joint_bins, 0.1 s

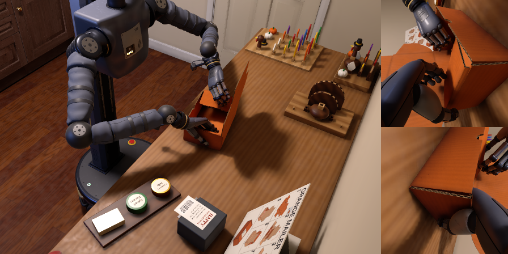R joints 50 51 -65 113 52 -40 -46, 557 -121 30, 71 -2 -70, -3 100 -6, 8, tips 15 44 124, 21 67 124, 4 65 125, -12 66 122, -27 89 109. L joints 42 47 -53 127 35 -55 -22, 522 97 90, 70 8 -71, -18 98 -7, 65, tips 15 -7 124, 21 -87 125, 4 -86 125, -12 -87 122, -27 -89 109. Torso joints 679. Base. Camera 999 -1115 1118, -34 65 -68, 86 51 6

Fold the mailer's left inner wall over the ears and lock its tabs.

128 128 128 128 128 128 128 0 128 128 128 128 128 128 128 128 128 128 128 128 128 128 128 128 126 126 127 125 126 127 173 128 128 128 128 128 128 128 128 128 128 128 128 128 128 128 128 128 128 128
